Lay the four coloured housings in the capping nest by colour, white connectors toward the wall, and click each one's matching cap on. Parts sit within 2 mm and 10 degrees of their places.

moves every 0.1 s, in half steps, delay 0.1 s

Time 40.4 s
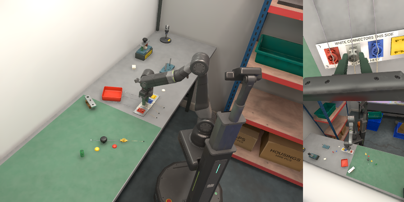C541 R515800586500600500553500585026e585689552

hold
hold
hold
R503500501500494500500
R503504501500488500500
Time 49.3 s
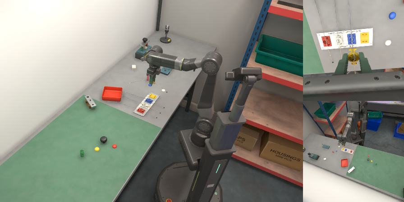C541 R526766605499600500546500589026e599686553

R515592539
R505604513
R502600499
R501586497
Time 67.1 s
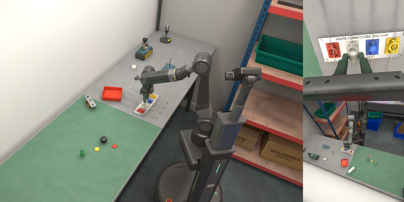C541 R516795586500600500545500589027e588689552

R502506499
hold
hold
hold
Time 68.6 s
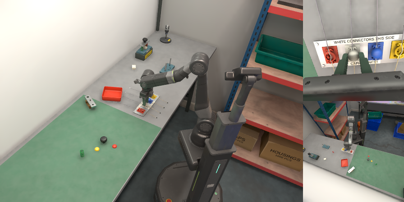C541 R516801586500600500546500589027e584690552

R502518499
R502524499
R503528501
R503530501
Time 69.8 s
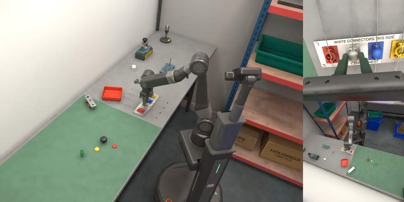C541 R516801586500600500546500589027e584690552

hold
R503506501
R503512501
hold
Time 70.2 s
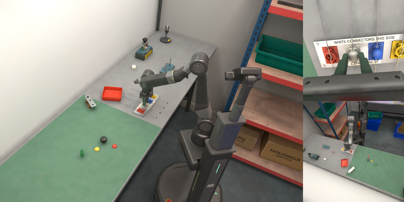C541 R516802586500600500546500589027e584690552

hold
hold
R503500501501500502513
hold
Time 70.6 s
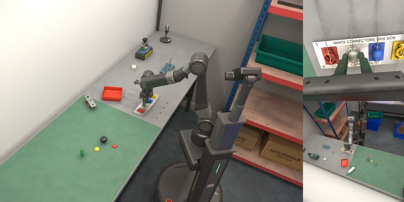C541 R516802586500600500546500589027e583690553

hold
hold
hold
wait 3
R502476499
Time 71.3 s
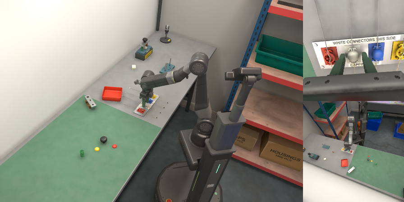C541 R516802586499600500546500589040e584690553

R500450494
R493430477
R481426456
R469440433
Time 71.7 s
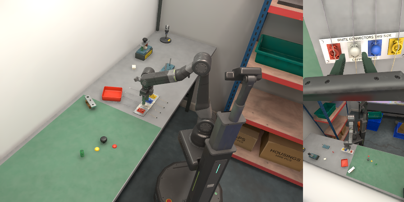C541 R514791583499600500546500589040e590688550

R461460417
R457478407
R456490404
R456496404
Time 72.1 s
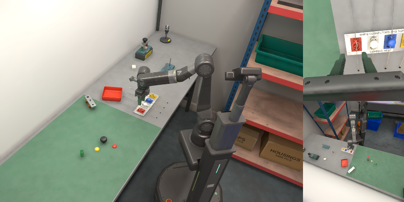C541 R506784565499600501546500589040e588688545

R456498404
R456500404
R456500404
R456500404
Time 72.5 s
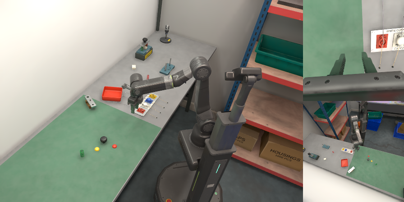C541 R497784546500600501546499589040e583690540

R456498404
R456498405
R456500405
R456504405
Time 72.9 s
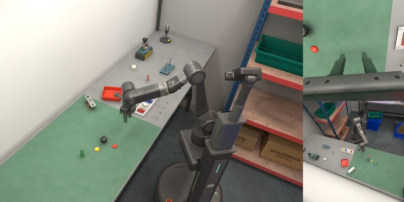C541 R487783525500600501546499589040e575694533

R456508405
R457520407
R460532415
R470548434
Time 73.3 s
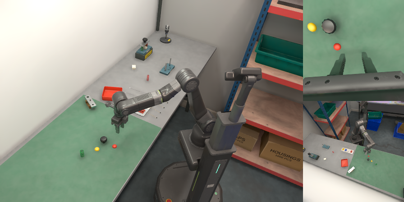C541 R478786505500600501546499589040e565700523

R481556456498498501500
R489552478
R497540493
R501520502
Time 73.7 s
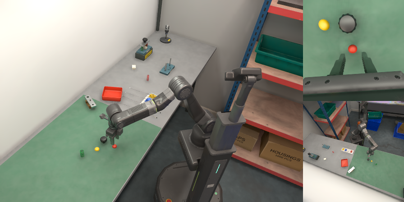C541 R472798494500600501545500589040e557707516

R501506504
hold
hold
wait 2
R501498504
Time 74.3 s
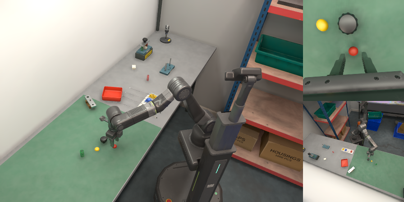C541 R472800494499600500545500589040e556707516

hold
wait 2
R501516502
R499532503
R499534503
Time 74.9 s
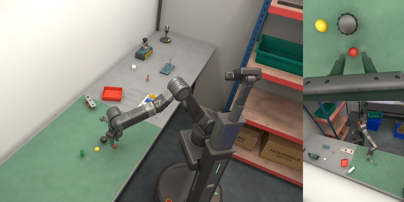C541 R472802494499600500545500589040e556707516

R501524502
R503514501
hold
hold
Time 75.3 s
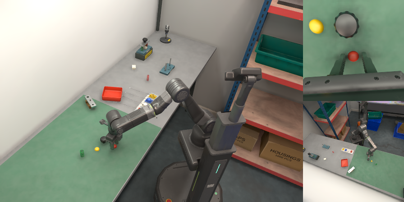C541 R472807494500600500545500589040e554709515

R501498504500502500460
hold
R501498502500500500500
hold
hold
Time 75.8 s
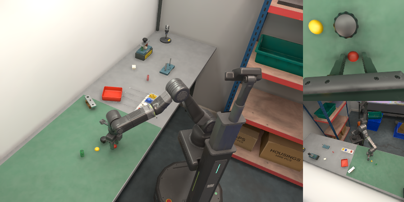C541 R472807494500600500545500589027e554709515

hold
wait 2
R503476501
R503450503
R507424512
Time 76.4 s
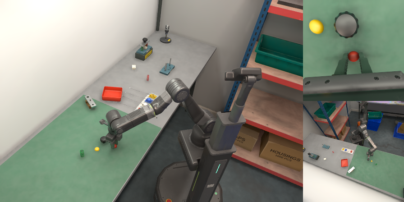C541 R472805494500600500545500589026e555709515

R512414525
R524422551
R536440574
R542462591
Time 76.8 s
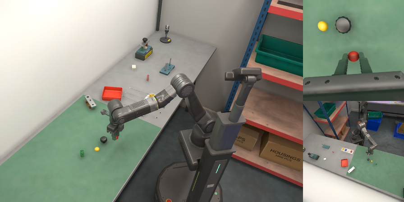C541 R475788501499600500545500589026e564701523

R544480596
R545492598
R547496598
R547498598
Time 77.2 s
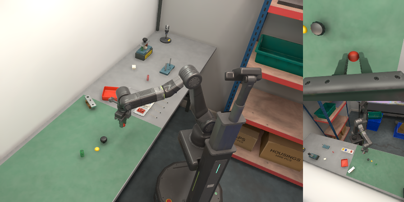C541 R485784521499600500545500589026e573694532

R547498598
R548500599
R547500598
R547502598
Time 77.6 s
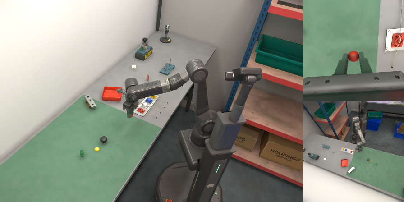C541 R493784540499600500545500589026e580691538

R547504598
R546514596
R544524590
R536540574
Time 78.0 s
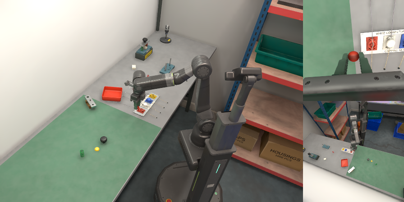C541 R503785560499600500545501589026e586689545

R527550554
R516548530
R507536512
R503520503
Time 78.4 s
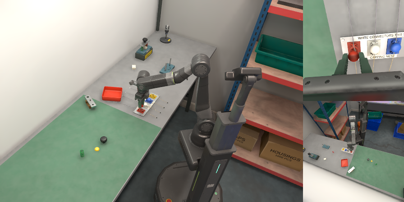C541 R508795572500600500545500589026e585689548

hold
hold
hold
hold
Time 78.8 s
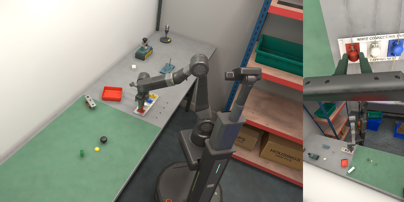C541 R509798573500600500545500589026e584690548

hold
hold
R502500499
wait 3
R502510499
R501520497
R501522497
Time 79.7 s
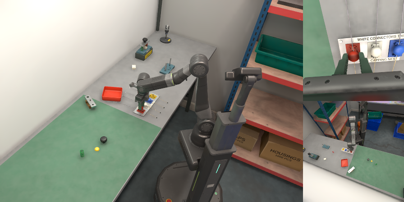C541 R509799572500600500545500589026e583690548

R500516500
R503516501
R503518501
R502526499
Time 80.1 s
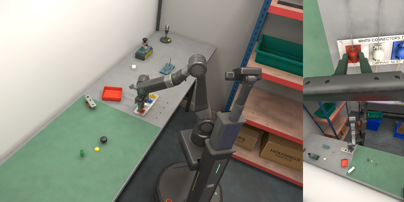C541 R508802572499600501545500589026e581690548

R502534499
hold
hold
R502518499
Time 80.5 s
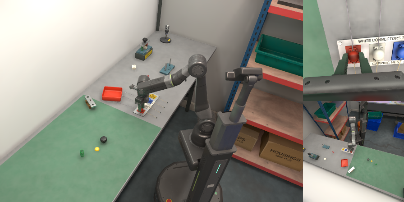C541 R508802572499600501545500589026e580691548

R502506499
R502496499
R502488499
R502488499
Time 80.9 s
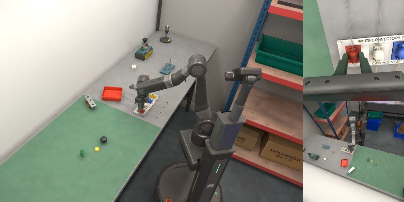C541 R508802572500600500545500589026e581691548

hold
hold
R503498501
hold
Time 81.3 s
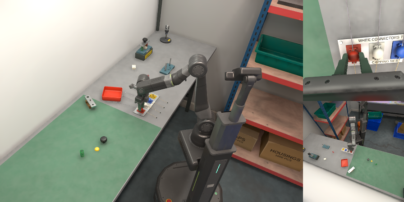C541 R508801572500600500545500589026e582690548

hold
R503506501
R503512501
hold
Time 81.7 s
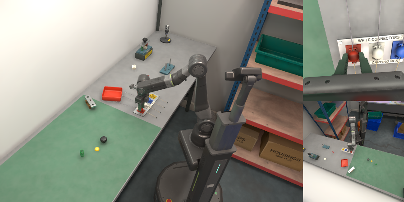C541 R509802572500600500545500589026e581690548

hold
hold
R503502501500500500514
hold
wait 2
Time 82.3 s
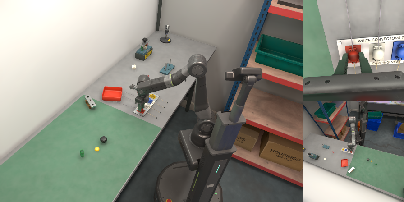C541 R509802572500600500545500589026e581690548

hold
hold
R500498500
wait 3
R502476499
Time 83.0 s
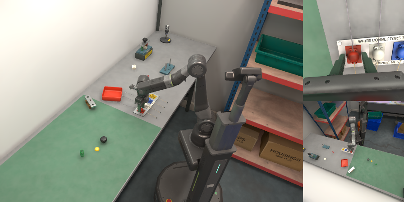C541 R508802572500600500545500589040e581691548

R500450496
R488428479500506500500
R471424458500512500500
R454440437500520500500
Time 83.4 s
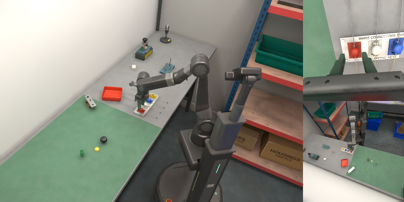C541 R507793571500600500547500588040e585689547

R445460421500528500500
R440480412500532500500
R439490410498532501500
R440496412498532501500
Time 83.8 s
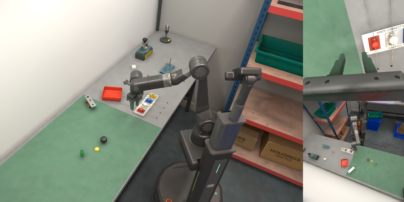C541 R494784552500600501565499576040e579691541

R438498413498532501500
R438500413498532501500
R437500411498532501500
R437500411500534500500
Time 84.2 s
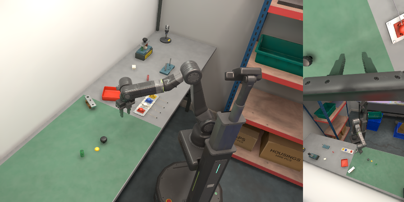C541 R481784533500600500581500558040e567697534

R438500413500534500500
R438500413499532503500
R438500413499532503500
R440502412498532501500
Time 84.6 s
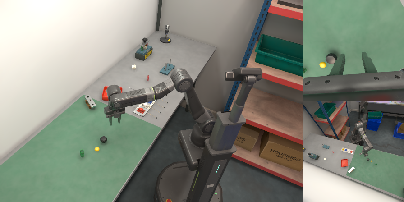C541 R467784514500600501593500537040e555706524

R438506413498532501500
R439518415500532500500
R443532421500530500500
R456548438498522501500
